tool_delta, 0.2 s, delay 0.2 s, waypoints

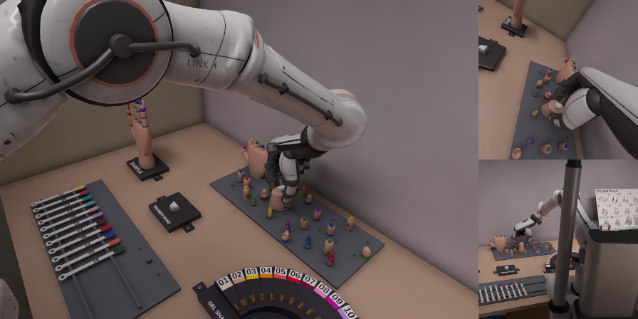R 115 488 624, -1 100 0, -29 -1 96, 30, tips 21 40 177, 34 90 178, 8 91 178, -14 57 84, -30 57 76. Base. Camera 548, 1 54 84, 100 -2 0

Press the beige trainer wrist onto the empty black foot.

R529509460503500510485t502525493i498486496m500490496r499501496l500501497 B500500500
